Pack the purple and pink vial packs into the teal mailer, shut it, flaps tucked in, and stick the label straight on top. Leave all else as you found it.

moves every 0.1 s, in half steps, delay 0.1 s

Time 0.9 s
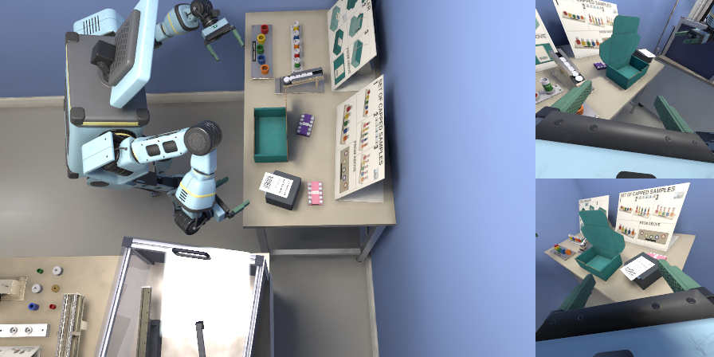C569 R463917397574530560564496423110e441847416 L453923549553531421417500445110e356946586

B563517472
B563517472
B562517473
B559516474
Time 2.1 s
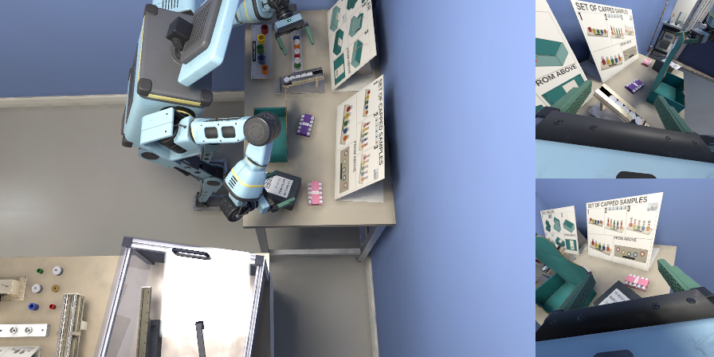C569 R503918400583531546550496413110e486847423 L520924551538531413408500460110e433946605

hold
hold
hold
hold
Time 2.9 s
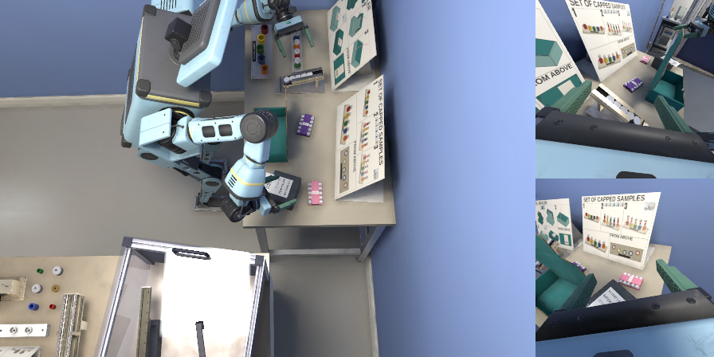C569 R507916395582538542550486415098e485844424 L519925547534536413407501464103e435945605

R569466421436500517500e505508574 L507522446526516504500
R571464419436500517500e511524570 L507522446526518504500
R571462419436500515500 L507520446524518502500
R571460419436500515500 L505520446524516504500
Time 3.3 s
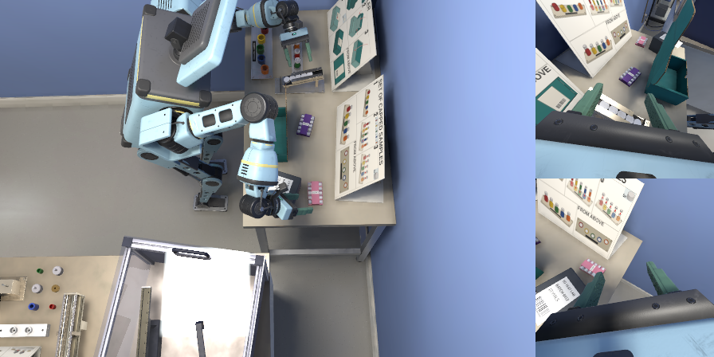C569 R522908378575563519555456429074e484843439 L521929535522553418403504477074e446941602

R569458419436502515500 L505520446524516504500
R569458419436502515500 L507520448524516504500
R571458419436500515500e512536510 L507520448524518504500
R571456419438500513500 L507518448524518504500
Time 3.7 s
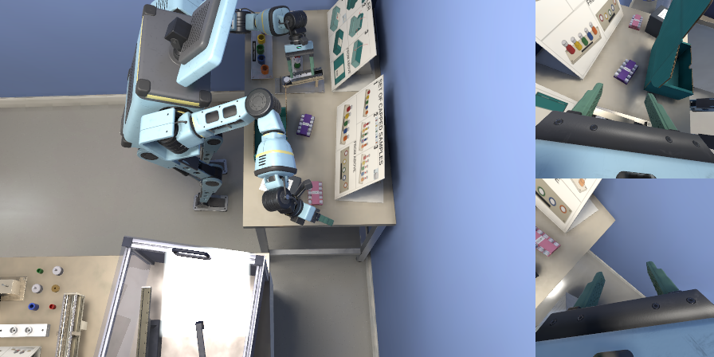C569 R538897359566573482563433460074e488852445 L523934522509569428400504492074e460935594

R569454417438500513500 L507518446524516502500
R569454417436500515500 L507518448526516502500
R569452419434500515500 L507518448526516504500
R569450419436500515500 L507518448524516504500
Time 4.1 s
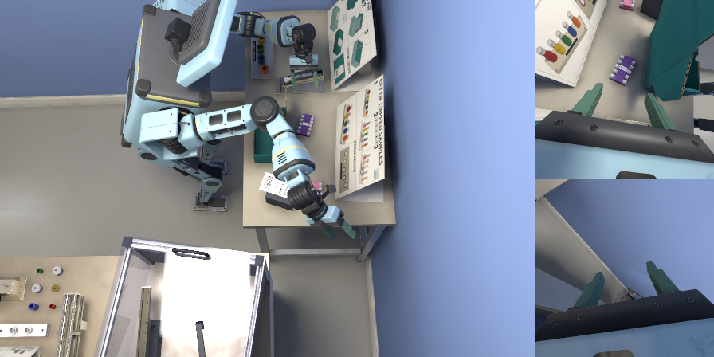C569 R553887341559564450571430493074e491862440 L524938510498581442400502505074e471928584

R569448419436500513500 L507518450524518504500
R569446419436500513500 L507518450524518504500
R567448423438500513500 L509516450524516502500e531470433
R555460439450500511500 L507514460518512502500
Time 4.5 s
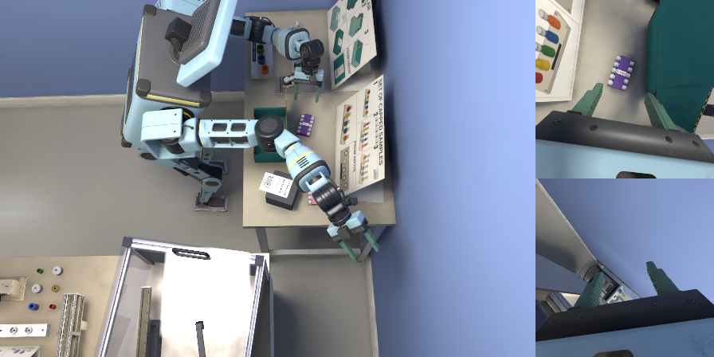C569 R568875325553541426578442523074e492872425 L526943499489590458402497518074e479921571

R541472457462500509500 L503510472514508502500
R533472467468500507500 L504506480510508500500e516474476
R531470467470498505500 L504506478510508500500e516468478
R523482472478498504500 L504506484508504502500e512474484
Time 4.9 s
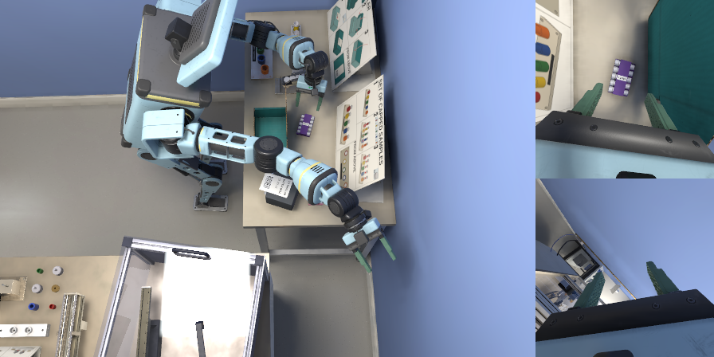C569 R575870318551526418581453535074e490874413 L527944494486593466403494524074e482917565

L500502492504502502500
L500500500
L500500502
hold
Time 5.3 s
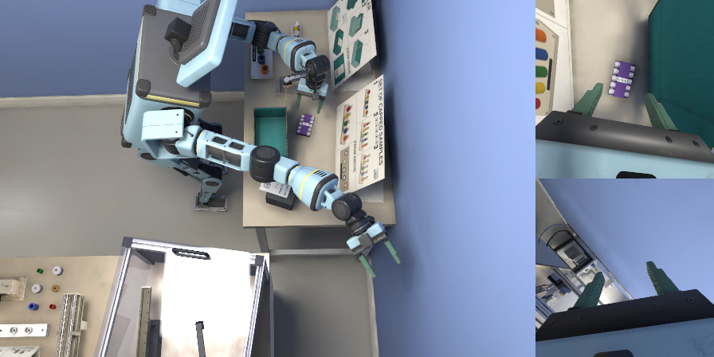C569 R577868315551522417581456538074e487873404 L527945493485594469403493525074e484914563

R500500498
R498498494498500498500
R496490488494500496500
R494484482488502496500
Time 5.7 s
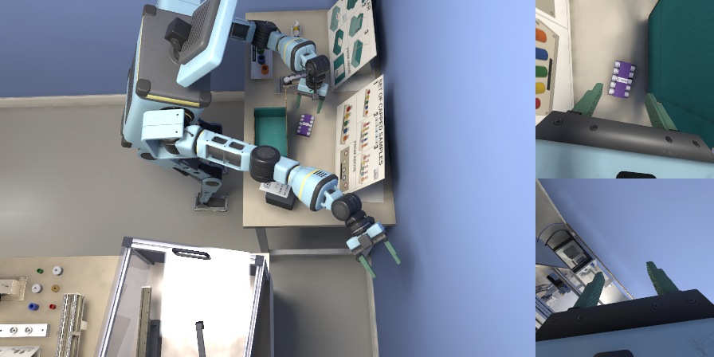C569 R577868314551520416581456539074e487873404 L527945493485594469403493525074e484914563

R488476474484502494500
R485470470478500492500
R483462468474498490500
R481452470470498491500
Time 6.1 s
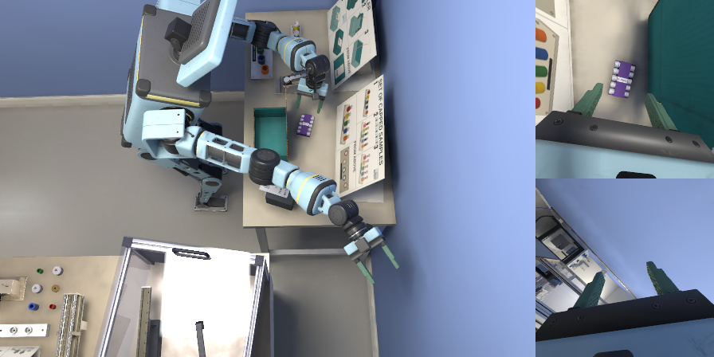C569 R574861308552503415578458546074e487876402 L527945493485594469403493525074e484914563

R480444474464496491500
R482436484460492491500
R486432496456488491500
R490428512452484493500
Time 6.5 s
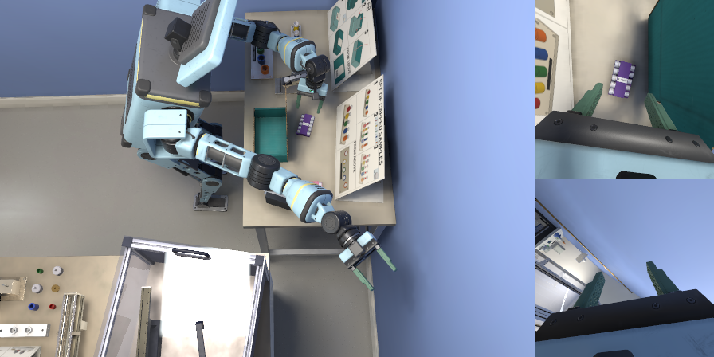C569 R571849304555480419574467559074e486880400 L527945493485594469403493525074e484914563

R497432532448478497500
R503436554446474501500
R509446576446470507500
R518462598444464511500
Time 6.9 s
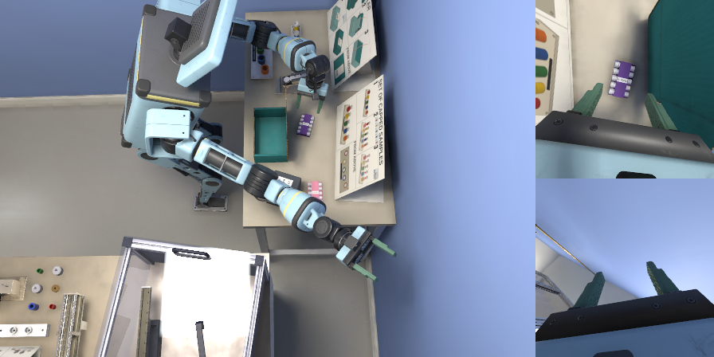C569 R571835313567453443562493578074e483889395 L527945493485594469403493525074e484914563

R524482618444458517500
R528506636444456523500
R531534645447454531500
R529564654449452537500
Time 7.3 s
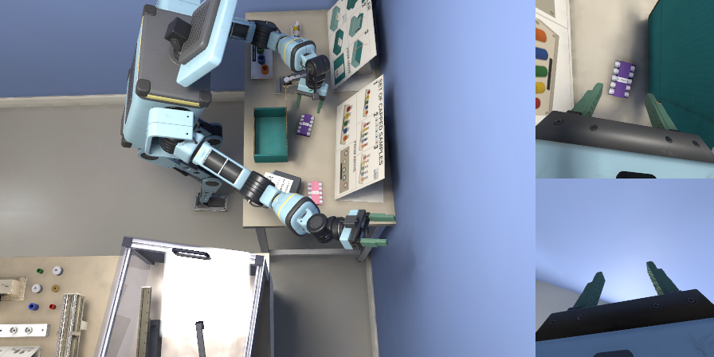C569 R577834339586450487533534588074e480897392 L527945493485594469403493525074e484914563

R521592656451450543500e474536476
R511618654455452549500e472536477
R497640644457454555500e472534479
R482656634459456557500e472530481
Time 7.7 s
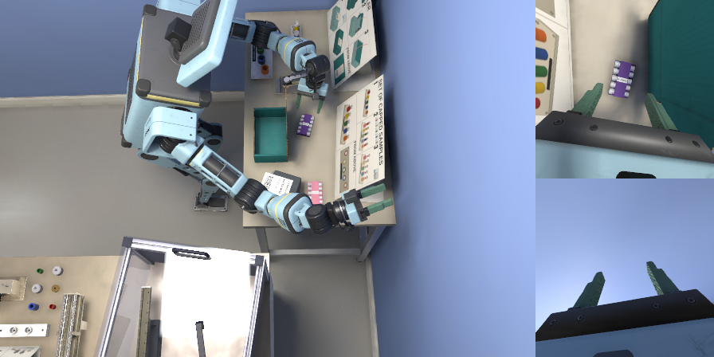C569 R580855372594485532486566574074e474906388 L527945493485594469403493525074e484914563

R466666619461458559500
R448668603463462561500
R436668585465466561500
R425658567467470559500
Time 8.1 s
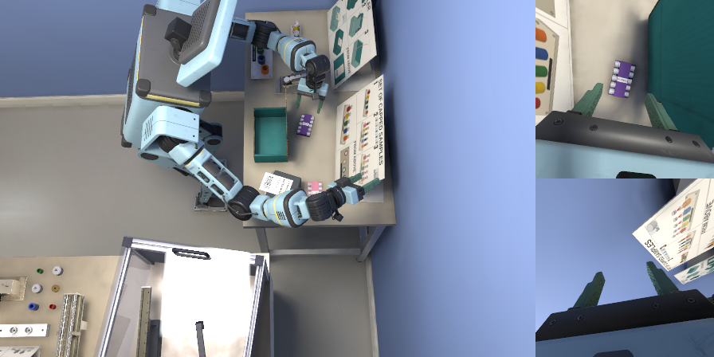C569 R570895398573542555434563540074e466914383 L527945493485594469403493525074e484914563

R417646552469472557500
R413632540471476555500
R412616528473480550500
R416598518475482544500
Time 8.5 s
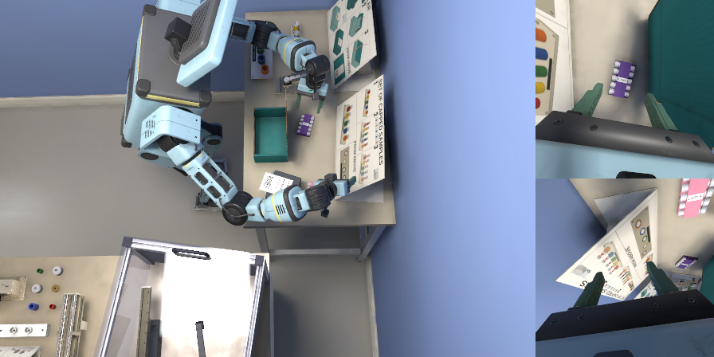C569 R553921406543573553410541517074e462917381 L527945493485594469403493525074e484914563

R422582509479484538500
R434564505483488532500
R446550503484490526500
R458536501488492520500
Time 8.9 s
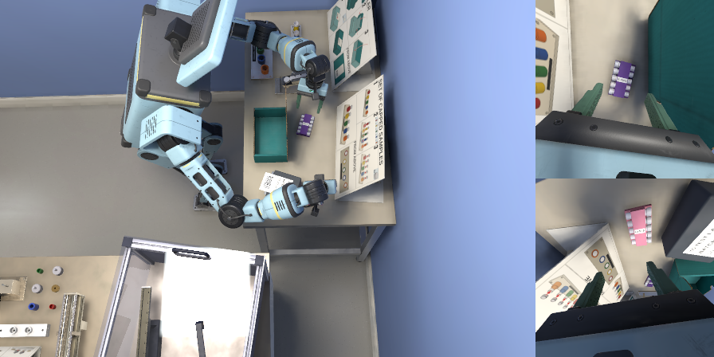C569 R536939408514590542401515502074e458919378 L527945493485594469403493525074e484914563

R472522499492496512500
R486512500496498506500
R496504500
hold
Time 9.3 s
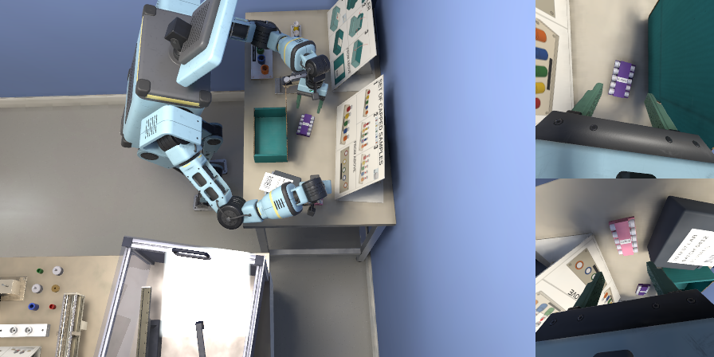C569 R532942408508592539400509500074e457920378 L527945493485594469403493525074e484914563

hold
hold
Le508480516
Le514464526
Le514458526
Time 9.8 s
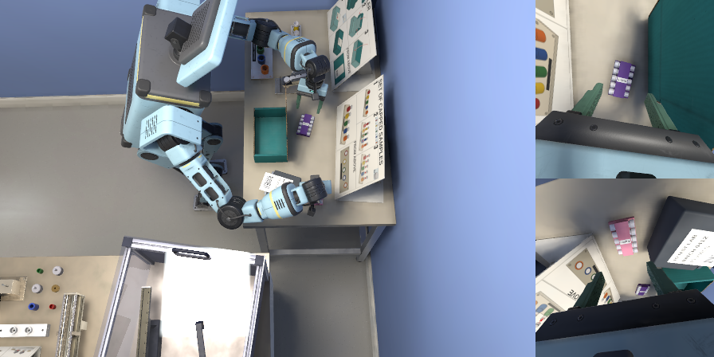C569 R532942408508592539400509499074e457920378 L527945493485594469403493525074e484912564

Le512458524
Le512456520
Le510456518
Le510454516
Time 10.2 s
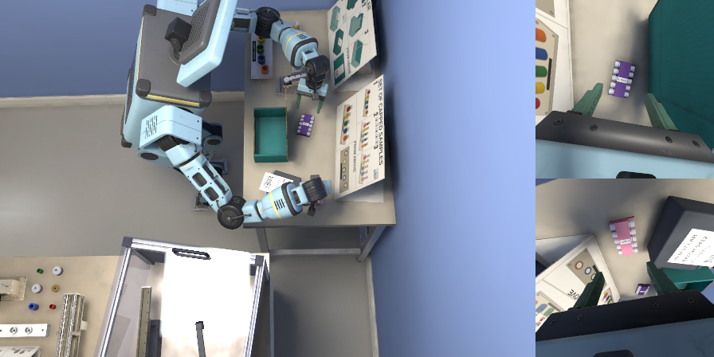C569 R532942408508592539400509499074e457920378 L527945492485594469403493525074e487903569

Le508454512
L500500500e506454508
Le504468506
L500502502
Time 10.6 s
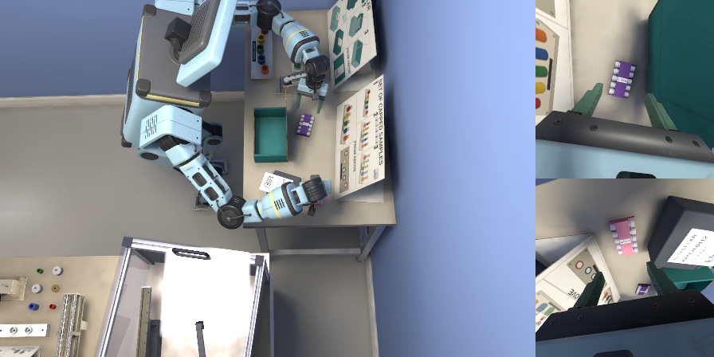C569 R532942408508592539400509500074e457920378 L527945492485594469403493525074e489892572

hold
hold
hold
R500530496500500512500e508494504 L498542492
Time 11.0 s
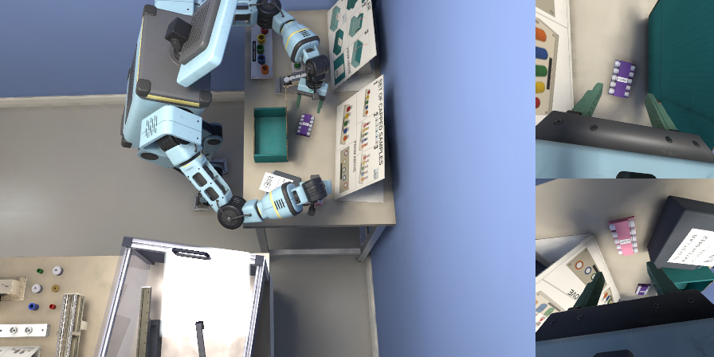C569 R532942408508592539400509499074e457920378 L527945493485594469403493525074e489892572

R502560492500502524500e516494510 L496584484
R502578502500502520500e512508516 L494596484500502500500
R500580512500502508500 L496580486
R498572516 L496562490
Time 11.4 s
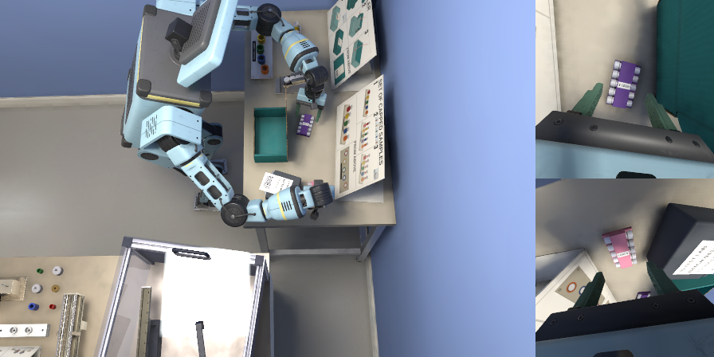C569 R533957409497592539400496501074e459921381 L526963489485594469404493526074e488901568

R498562514 L496548494500500500490
R500550510500500500500 L500526498
R500540506
R500522504
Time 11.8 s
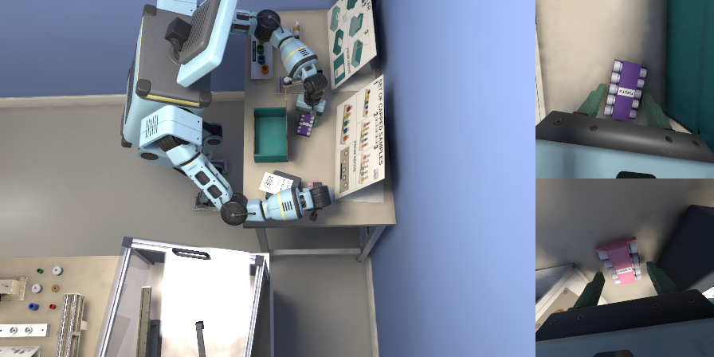C569 R532968411497592539400496501074e458925383 L525969489485594469404493526064e487904566

hold
hold
R500500500500500500490 L500500500500500500484
hold
hold
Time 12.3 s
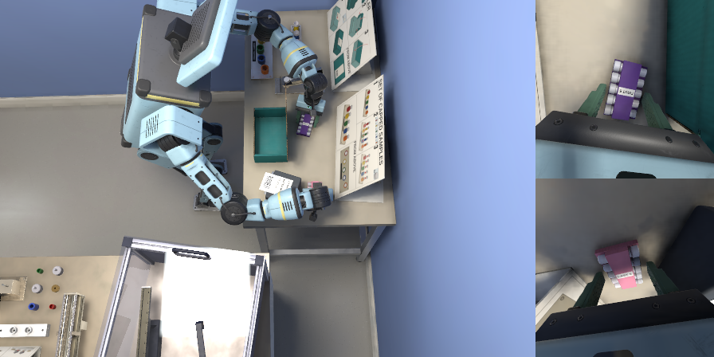C569 R532969411497592539400496501074e458926383 L525969489485594469404493526058e487904566

hold
R500500500500500500484 L500494502
L502460508
R500492500 L506422514
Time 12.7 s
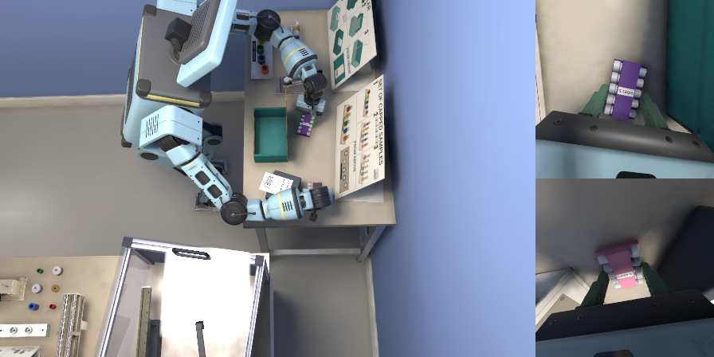C569 R532970411497592539400496501057e458926383 L525969489485594469404493526056e487904566

R500458498 L508406522500496500500
R500420498500502500500 L507408532500490500500
R500402500498510500500 L509416548500482500500
R498404500500520500500e502466476 L511426560500476500500
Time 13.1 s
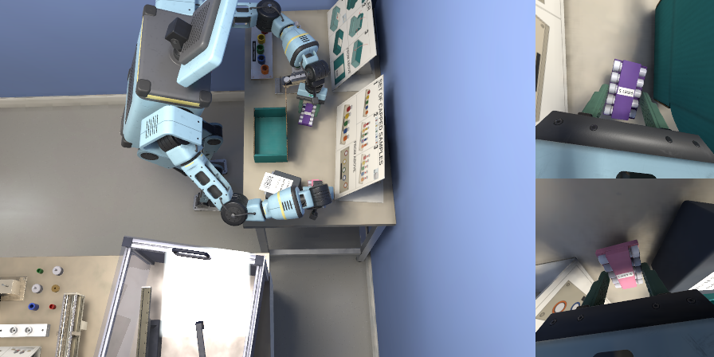C569 R532961411497592539400496501056e458923382 L527951494487594468403494522056e489895573

R498416500500528500500e495462470 L513432568500470500500
R498426500500532502500e494470474 L509438568500468502500
R498434500502534502500 L505444564500466502500
R498434498502534500500e494476480 L501446558500466500500
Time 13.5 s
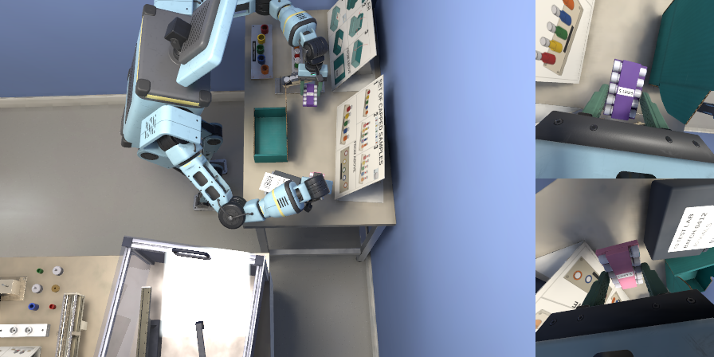C569 R532942411505592538402496521056e458916377 L529935507493594466400493501056e486887587

R498434498500532500500e494466476 L499448554500466500500
R498434498500534500500e498468482 L495450552500466500500
R498436500500534502500e502476490 L495452550500468500500
R498438500500532500500e502472490 L497450550500468500500
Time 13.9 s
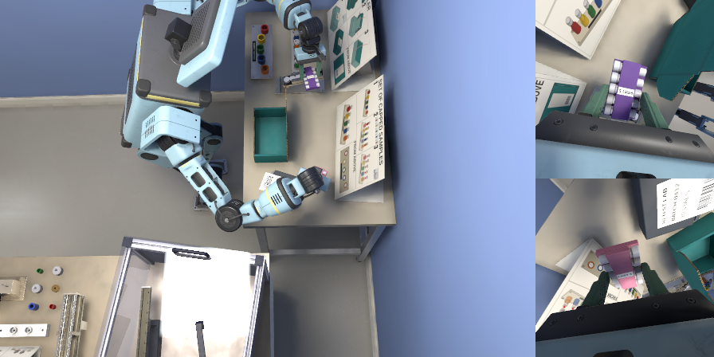C569 R532928411515592536411497545056e457911372 L529924520502594466403493476056e481882599

R498464498500520500500e500480490 L495452552500466500500
R500488498e500490496 L495454548500468500500
R500500500 L497472530500480500500
hold
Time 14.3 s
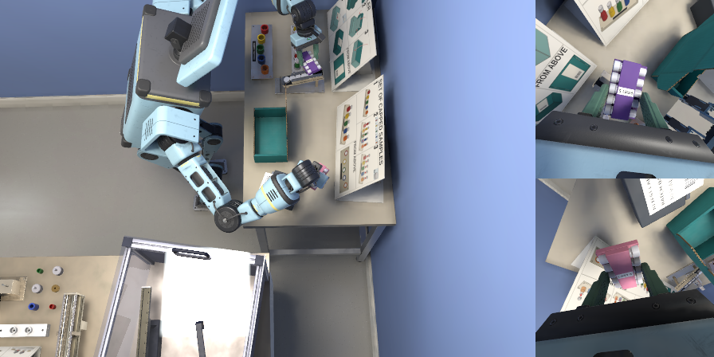C569 R531920410520592533419496558056e457907371 L528914531511594467412494453056e476877608

L500502500
hold
B499500500
B492500500
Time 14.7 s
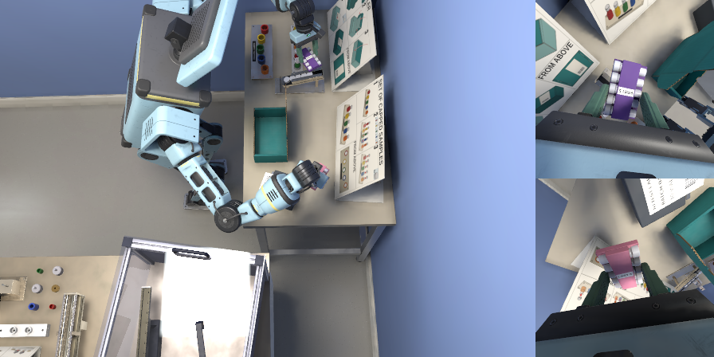C569 R532920410520592533419497558056e457906371 L528912532512594468414494450056e475876609

B480500500
B467499499
B455499499
B445499499
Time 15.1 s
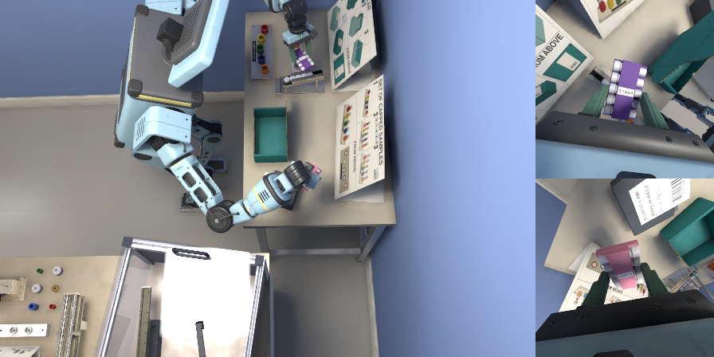C569 R522920410520592533419496558056e449906370 L519913531511594467413493450056e467876609

B440500499
B439500498
B441499498
B446499499
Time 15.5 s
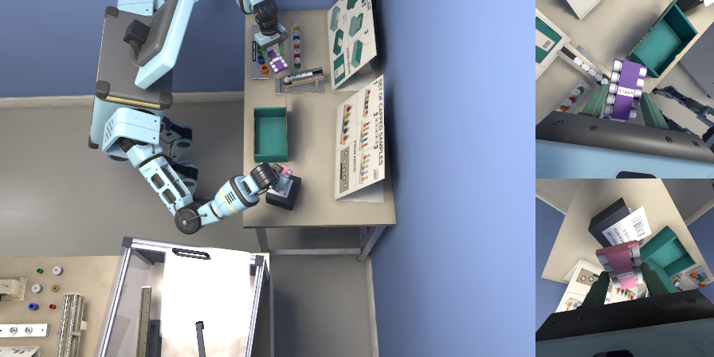C569 R492919409520592533419497559056e417906369 L489912530512594467413494451056e436876608

B455499500
B467500499
B481500499
hold
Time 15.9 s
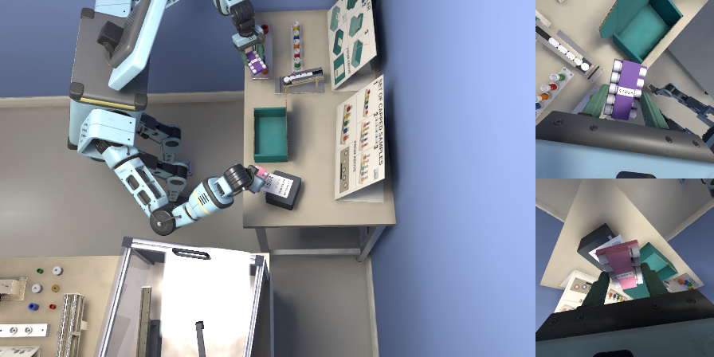C569 R476919408521592533419497559056e403906369 L473912529512594467413494451056e423876607

hold
hold
hold
hold
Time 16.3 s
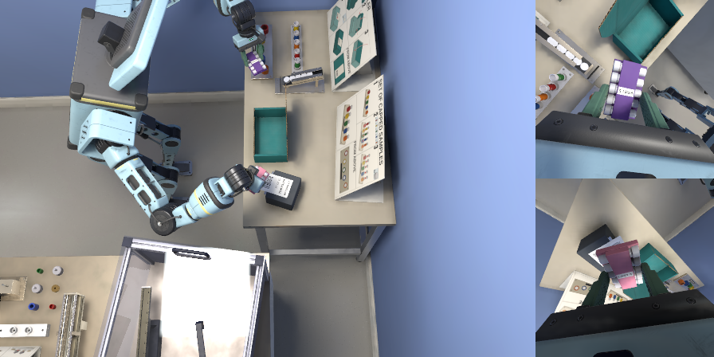C569 R477920408520592533419496559056e402906369 L475913529511594467413493451056e422876607

hold
hold
hold
hold
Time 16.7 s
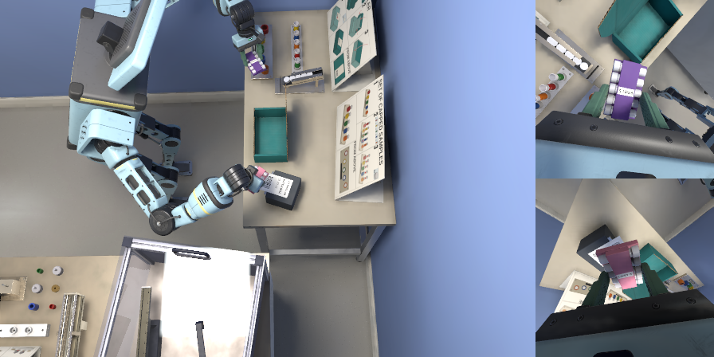C569 R477920408520592533419497559056e402906369 L474913529512594467413494451056e421876607

R506512514500514500500 L506514478500486500500
R515526528500530500500 L513530456502470498500
R519536534500536500500 L517540446502464498500
R519534532500536498500 L519536446502466498500
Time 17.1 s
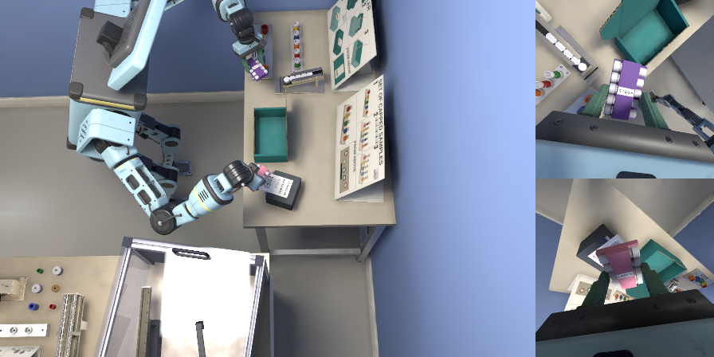C569 R478923412525592530428497570056e402908370 L476917523516594470421495439056e424876604

R519532532498536498500 L517536448502466498500
R517532532498534500500 L515536448502464498500
R517532532500534500500 L515536448502464498500
R519530532500536500500 L517536450502466498500
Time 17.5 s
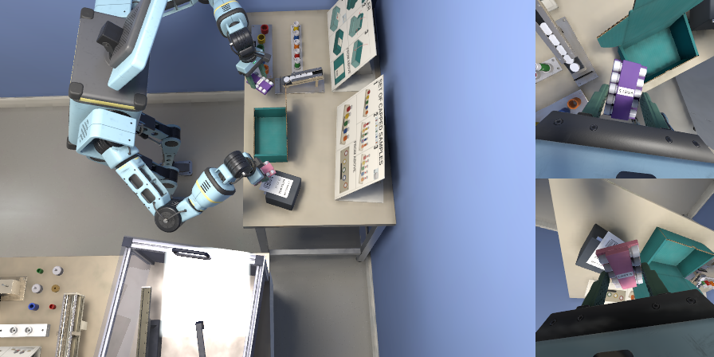C569 R483931419533592520452498588056e404914375 L480926510525594478442496418056e431879590

R517532532500536500500 L517536448502466496500
R517532532500536500500 L515536450502466496500
R517532532498534500500 L515536448500466498500
R517532530498534500500 L515536448500464498500
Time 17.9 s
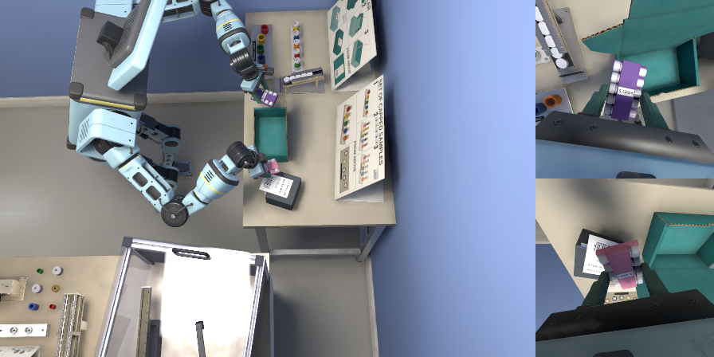C569 R486938425537592511475499597056e407918379 L483933500530594486462498408056e434881580

R517532530500536498500 L515534450502464498500
R513530528500534498500 L513534450502466498500
R506518518498520500500 L513536448502466498500
R502506506 L513532452502468498500
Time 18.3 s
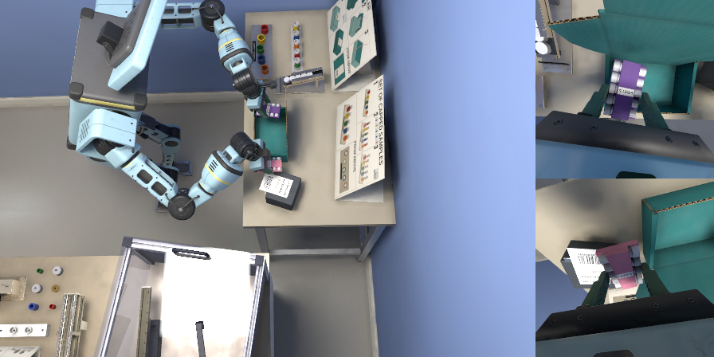C569 R489944432539592500500500600056e411923388 L487942488533594497491500400056e437885560

L507520470500480498500
hold
hold
hold
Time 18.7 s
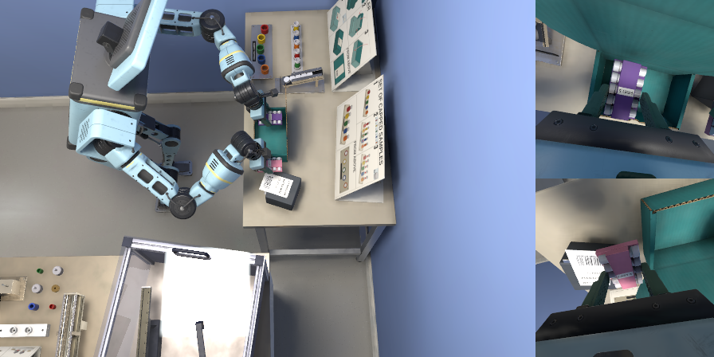C569 R489944432539592500500500600056e411923388 L488945484534594500500500400056e437887554

R500500500 L500542500
L500582498e496536492
L498594500
L500578502
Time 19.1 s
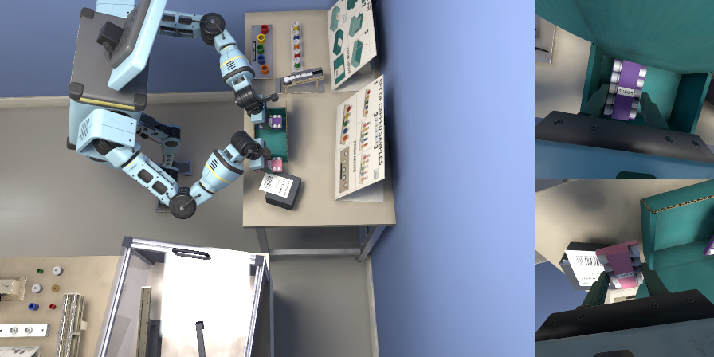C569 R489945432539592500499500600056e411923388 L488958484534594500500500400056e436893553

L498562500
L500544500500500500514
L500524500
hold
